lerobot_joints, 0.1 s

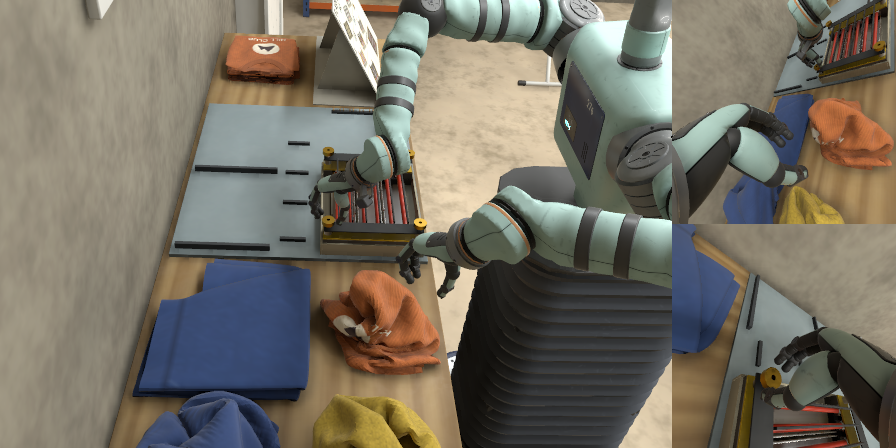R joints 107 19 -111 86 94 -87 152, 526 -2 96, 2 -1 -100, 87 -49 2, 32, tips 13 17 105, 20 61 105, 6 61 106. L joints 57 114 -54 127 128 -47 -2, 393 327 255, 0 -1 -100, -76 65 0, 35, tips 13 -15 105, 20 -62 106, 5 -63 106. Torso joints 259. Base. Camera 563 979 927, -4 -75 -66, -100 1 5
{"right_j1.pos": 106.6, "right_j2.pos": 19.1, "right_j3.pos": -110.6, "right_j4.pos": 85.8, "right_j5.pos": 93.5, "right_j6.pos": -86.7, "right_j7.pos": 152.2, "right_grip.pos": 39, "right_thumb_x.pos": 13.0, "right_thumb_y.pos": 17.1, "right_thumb_z.pos": 104.5, "right_index_x.pos": 20.4, "right_index_y.pos": 61.1, "right_index_z.pos": 105.1, "right_middle_x.pos": 5.6, "right_middle_y.pos": 61.3, "right_middle_z.pos": 105.6, "left_j1.pos": 57.4, "left_j2.pos": 114.1, "left_j3.pos": -53.6, "left_j4.pos": 127.3, "left_j5.pos": 127.6, "left_j6.pos": -46.6, "left_j7.pos": -1.6, "left_grip.pos": 43, "left_thumb_x.pos": 12.9, "left_thumb_y.pos": -15.5, "left_thumb_z.pos": 104.6, "left_index_x.pos": 20.4, "left_index_y.pos": -62.5, "left_index_z.pos": 105.5, "left_middle_x.pos": 5.1, "left_middle_y.pos": -63.3, "left_middle_z.pos": 105.6, "t1.pos": 258.8, "forward.pos": 0.0, "left.pos": 0.0, "turn_left.pos": 0.0}

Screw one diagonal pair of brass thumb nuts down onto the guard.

{"right_j1.pos": 108.0, "right_j2.pos": 23.7, "right_j3.pos": -109.8, "right_j4.pos": 92.3, "right_j5.pos": 89.9, "right_j6.pos": -84.8, "right_j7.pos": 148.6, "right_grip.pos": 37, "right_thumb_x.pos": 13.0, "right_thumb_y.pos": 18.0, "right_thumb_z.pos": 104.5, "right_index_x.pos": 20.3, "right_index_y.pos": 60.7, "right_index_z.pos": 105.1, "right_middle_x.pos": 5.6, "right_middle_y.pos": 60.4, "right_middle_z.pos": 105.6, "left_j1.pos": 57.5, "left_j2.pos": 114.1, "left_j3.pos": -53.6, "left_j4.pos": 127.3, "left_j5.pos": 127.5, "left_j6.pos": -46.7, "left_j7.pos": -1.4, "left_grip.pos": 44, "left_thumb_x.pos": 13.0, "left_thumb_y.pos": -15.1, "left_thumb_z.pos": 104.6, "left_index_x.pos": 20.5, "left_index_y.pos": -62.4, "left_index_z.pos": 105.5, "left_middle_x.pos": 5.0, "left_middle_y.pos": -63.2, "left_middle_z.pos": 105.6, "t1.pos": 258.9, "forward.pos": -0.1, "left.pos": 0.1, "turn_left.pos": 0.0}
